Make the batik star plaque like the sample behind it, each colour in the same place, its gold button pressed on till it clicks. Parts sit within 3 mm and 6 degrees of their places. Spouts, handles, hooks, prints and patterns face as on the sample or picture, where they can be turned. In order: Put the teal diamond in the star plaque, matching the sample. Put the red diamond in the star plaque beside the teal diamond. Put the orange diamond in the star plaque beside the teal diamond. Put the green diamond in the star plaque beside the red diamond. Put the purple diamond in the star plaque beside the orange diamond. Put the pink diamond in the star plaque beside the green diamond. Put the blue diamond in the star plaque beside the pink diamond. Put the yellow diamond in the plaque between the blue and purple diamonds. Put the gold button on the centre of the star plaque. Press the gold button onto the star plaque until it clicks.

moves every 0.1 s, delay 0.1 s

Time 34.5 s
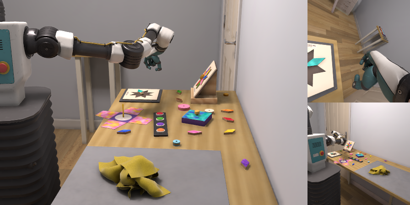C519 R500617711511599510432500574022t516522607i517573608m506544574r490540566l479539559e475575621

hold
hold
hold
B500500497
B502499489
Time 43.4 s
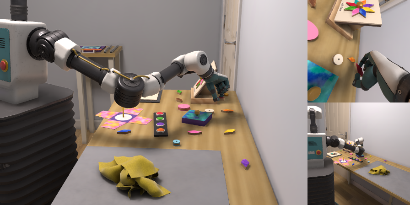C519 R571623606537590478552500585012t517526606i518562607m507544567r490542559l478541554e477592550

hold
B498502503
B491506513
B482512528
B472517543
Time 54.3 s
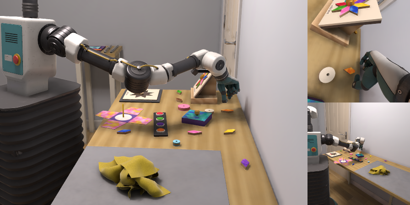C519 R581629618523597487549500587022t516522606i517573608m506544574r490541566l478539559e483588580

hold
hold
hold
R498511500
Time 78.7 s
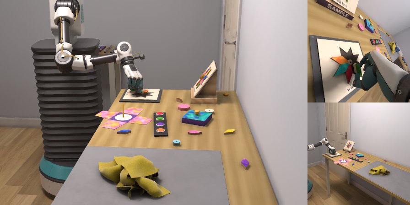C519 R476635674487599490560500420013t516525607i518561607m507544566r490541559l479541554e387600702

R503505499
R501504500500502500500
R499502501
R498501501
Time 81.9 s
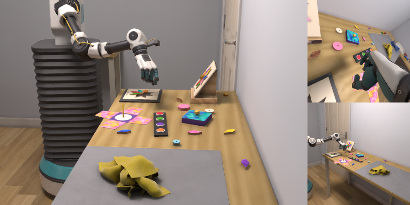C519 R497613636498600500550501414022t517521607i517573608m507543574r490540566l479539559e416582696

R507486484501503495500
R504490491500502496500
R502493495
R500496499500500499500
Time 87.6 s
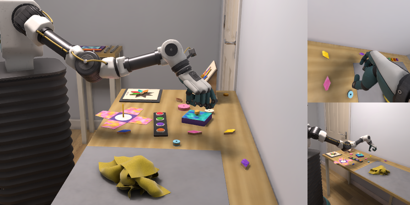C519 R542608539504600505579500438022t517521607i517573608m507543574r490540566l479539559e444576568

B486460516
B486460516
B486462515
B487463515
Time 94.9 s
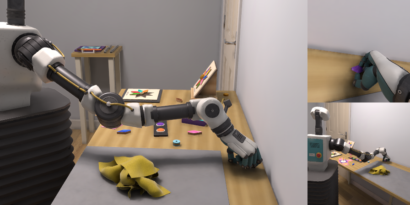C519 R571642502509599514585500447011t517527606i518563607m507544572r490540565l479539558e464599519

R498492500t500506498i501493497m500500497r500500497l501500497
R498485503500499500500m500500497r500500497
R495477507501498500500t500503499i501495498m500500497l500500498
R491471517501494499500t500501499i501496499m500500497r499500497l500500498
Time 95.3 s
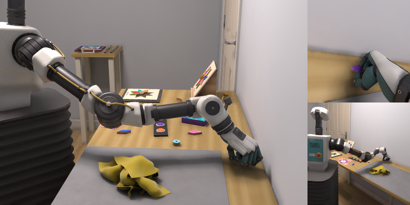C519 R571639502509599515585500448010t518529606i518563608m507544569r491540561l479539555e464599519

R486468530502489499500m500500497l500501498
R481469543503485499500t499501499r499501498l500501499
R479472550504483499500t499502499i500495498l500501500
R479478553504481499500m500501499r500502499l500501500
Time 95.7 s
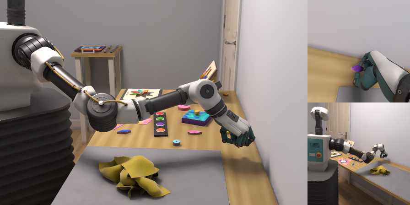C519 R565627518508598519593500464010t517528606i518564608m507544566r490541559l479540553e458596507

R480481553504481499500t500503498i501494497m500501499r500501499l500501499
R480484554504480500500t500504498i501493497m500501498r500501498
R480486555504480500500i501492497r500501498l500501498
R481487556504480500500t500504498m500500498
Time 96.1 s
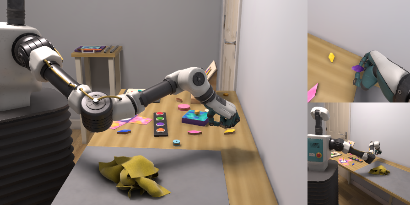C519 R558622536503597524599500487011t518529606i518564608m507545564r490542558l478541552e456594503

R482489557504480500500r500501499
R483491557504480500500t500502498i501494497
R483493557504479500500i501495498
R483494557503479500500t499501499i501496498m500500502r500500501l501499501
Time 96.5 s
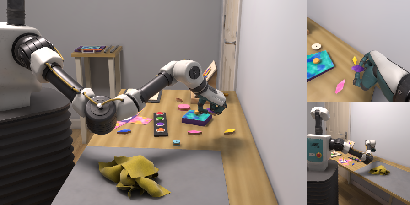C519 R551618559496596529599500514010t518529606i518563608m507545563r490543556l478542551e458599509

R483495556503480501500m500500503r500499502l501499502
R483496557503480501500
R483497556503480501500
R483498557502480501500
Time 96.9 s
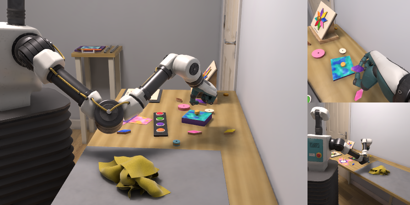C519 R544617584485594530590500544011t517528606i518564608m507545566r490542558l479541553e463608530

R482499557502480501500
R482499557502480501500
R481500555502481502500
R481501555501481502500m500499501r500500501l500500501
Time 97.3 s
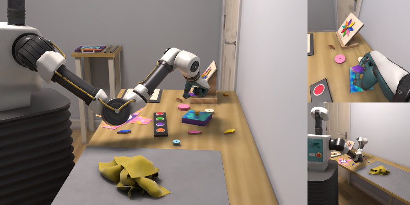C519 R538618604477593528577500564011t517528606i518564608m507545566r490542558l479541553e465611546

R480502555501481501500
R478503557501481501500
R476503556501482501500
R475503554501483501500
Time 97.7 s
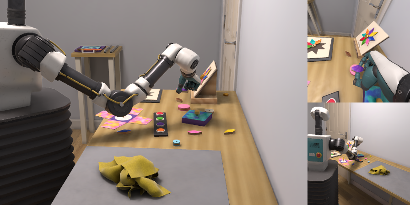C519 R530619626468592522557500582010t517528606i518564608m507544567r490542559l478541554e465610566

R474504553501483500500
R472505552500484500500
R469506551500484500500
R467506550500485500500
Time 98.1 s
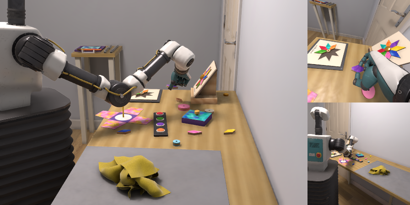C519 R518622649463592513534500594010t517528606i518564608m507544567r490542559l478541554e461605588

R467507548500487499500
R465509547500488499500
R463511545500488499500
R463513542500489499500
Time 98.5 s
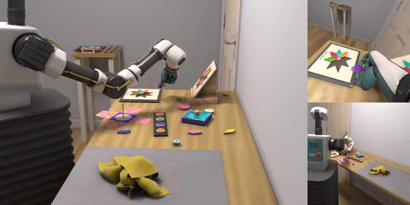C519 R506626665462592507519501598010t517528606i518564608m507544567r490542559l478541554e457602598

R468514535500492499500
R474516525500494499500
R482515516
R489513508500498499500
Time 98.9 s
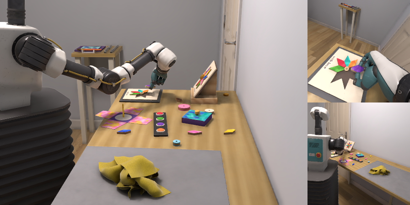C519 R495632678462593502508501600010t517528606i518564608m507544567r490542559l478541554e450600607

R495508504
R498504501
hold
hold
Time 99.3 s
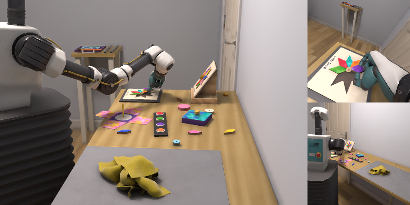C519 R493636680463593502507501600010t517528606i518564608m507544567r490542559l478541554e448601608

hold
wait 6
R499501500502502501500
R500504500503503502500
R499506500
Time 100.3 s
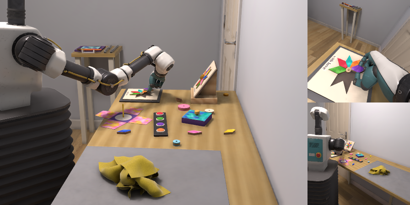C519 R493636680462592504508499600010t517528606i518564608m507544567r490542559l478541554e448601608

R499505500
hold
R499500501
R500499501500501499500
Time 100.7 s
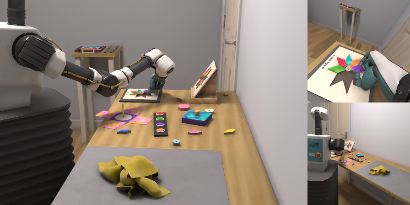C519 R494638680461592506509498600010t517528606i518564608m507544567r490542559l478541554e448602607

R501499501
R500499501500501499500
R500499500
hold
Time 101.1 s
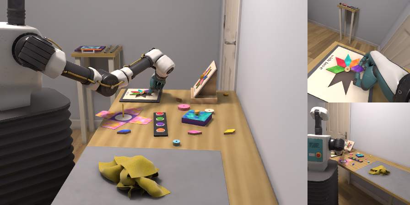C519 R494639680462592506511498599010t517528606i518564608m507544567r490542559l478541554e448602607

hold
hold
hold
R498499500499501498500t500501500i500498499
R497499500499502497500t500501500i500499500
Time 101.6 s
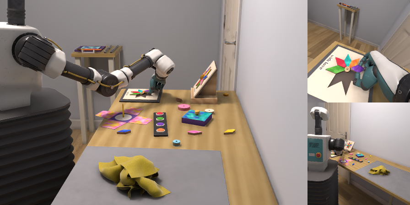C519 R494639680462592506511498599010t517528606i518564608m507544567r490542559l478541554e448602607

Rt500498500i500502500
R498499500500501499500t500495501i500504500
R498498500t499491501i499509499m500500502r500499502l500500501
R498496500t499492501m500500505r500498503l500500502
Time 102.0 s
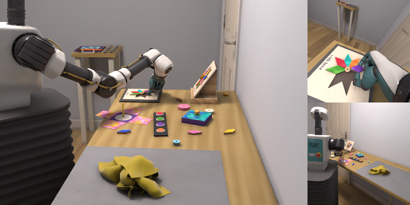C519 R494639680465593506513498599013t517527607i518566608m507544567r490542559l478541554e446604608

R498493501t500497499m500500506r500498503
R499489500i500501500r500499503l500500502
R503482496499499499500t500502499i500499500m499500503
R508477490498498498500r500500502l500500502
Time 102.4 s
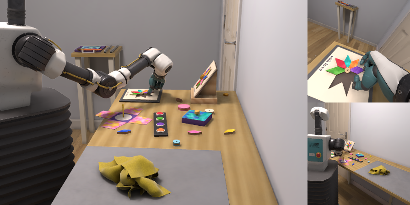C519 R494636680465593506513498599023t517520607i517574608m507544573r490540563l478541556e446603608

R517475477498496496500r500500502
R525477465499494495500
R529480456499493494500l501498502
R528484453500493493500
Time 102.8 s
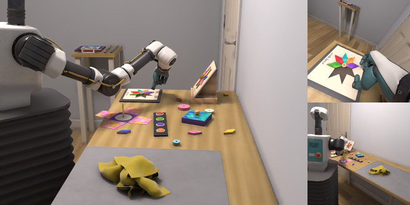C519 R501629672469595503508500600022t516521606i517573608m506543574r490540565l478541558e451601605

R527487450500494493500l500499501
R524490449500494493500
R522491449499494493500
R520493447500495492500l501500500
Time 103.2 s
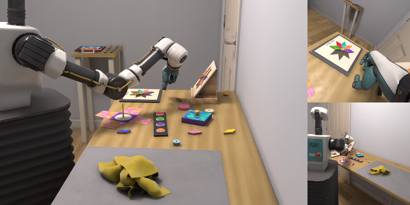C519 R512624653478598500499499600021t516522606i517573608m506543574r490540566l478539559e459602595

R518494446500495493500
R517494445500496493500
R515494445500496493500
R514495444501496492500
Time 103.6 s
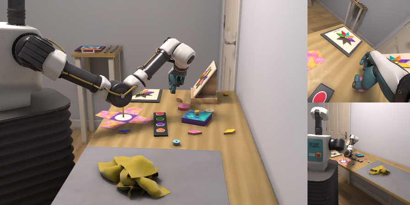C519 R521622631488599499492500600021t516522606i517573608m506543574r490540566l479539559e464606580

R513497444501495492500
R513498443501495492500
R513498444501496493500
R513499444501496492500
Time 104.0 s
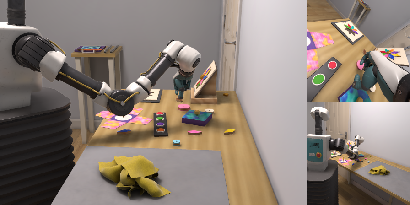C519 R527621609499600500486500599021t516522606i517573608m506543574r490540566l479539559e467608561

R513500444501495492500
R512502444501494491500
R513504444502493491500
R513507446502493491500
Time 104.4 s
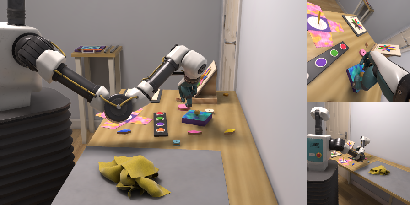C519 R533622587510599502480500598021t516522606i517573608m506543574r490540566l479539559e468605539

R512511451502493491500
R509513460502493492500
R506515473502495494500
R503514484501497497500
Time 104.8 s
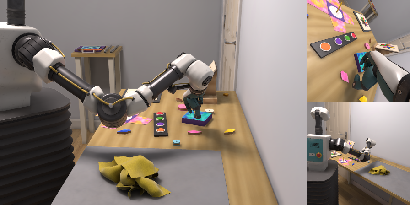C519 R538626567522597507470500595021t516522606i517573608m506543574r490540566l479539559e465600522

R501511493
R499506498500500499500
hold
R498499500
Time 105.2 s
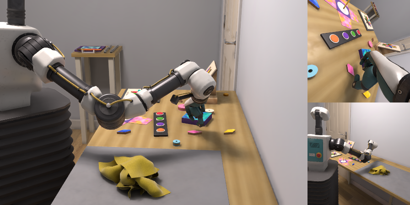C519 R540632563525597508468500595021t516522606i517573608m506543574r490540566l479539559e463600519

hold
hold
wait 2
R498511501
R498523501500499500500
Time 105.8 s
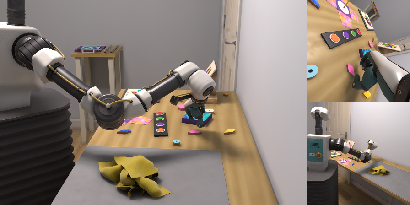C519 R540632563525597508468500595021t516522606i517573608m506543574r490540566l479539559e463600519

R497526501
R498517500500500500500
R498509500
R499504500
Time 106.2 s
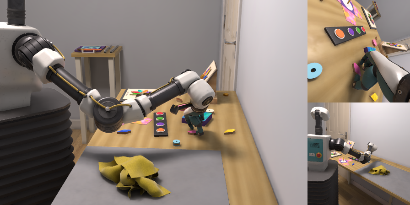C519 R540641563524597509467500594021t516522606i517573608m506543574r490540566l479539559e462604521

R499500500
hold
hold
Rt501505500i501496501
hold
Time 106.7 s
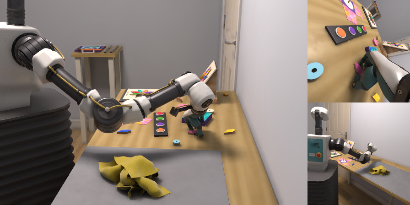C519 R540642563524597509467500594021t516522606i517572607m506543574r490540566l479539559e462604521

Ri500495501
Ri500495500
Rt500501500i500495500
Rt500497500i501495500
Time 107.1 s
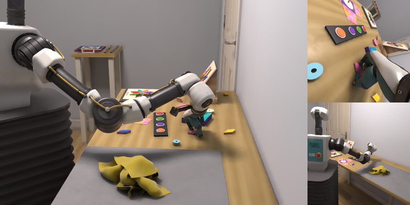C519 R540642564524597509467499594014t517526606i517568607m506543574r490540566l479539559e462604521

Ri500496501
Ri500496501
Ri500496501
Ri501495500
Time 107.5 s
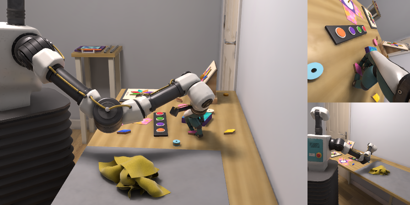C519 R540642564524597509467500594014t517524606i518563608m506543574r490540566l479539559e462604521

Ri501495500
Rt500501500i500499500
Rt500504499i500499499m500500499r500501499
Rt500506498i500497498m501500497r500500497l500500497
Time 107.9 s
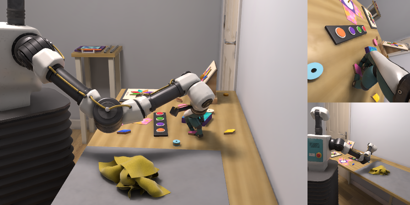C519 R540642563524597509467500594013t517524606i518561607m506543574r490540566l479539559e462604521

Rt500506498i501495498
Rm500500497r500500497
R498497500m500500497r500500497l501501498
R498493501m500500497r500500497l501501498
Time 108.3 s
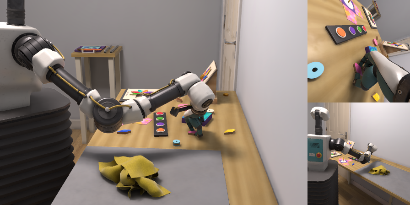C519 R540642563524597509467500595011t517527607i518562607m506543570r490540562l479539556e462604521

R498487501500502500500m500500497r500500497l501501498
R498481500500505500500t500501499i501495498m500500497r500500497l500500498
R498480499499509501500t500499499i500497499m500500497r500501498l500500498
R498482499499514501500i500496498m500501498l500501499
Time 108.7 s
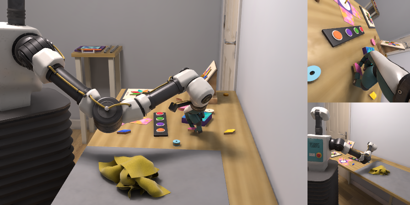C519 R539637563524597507471500596011t517527607i518562608m506543566r490540559l479540554e462603519

R498485500500518502500m500501500r499502500
R497488501500519502500l500500501
R497491501500519502500
R497492502500520501500
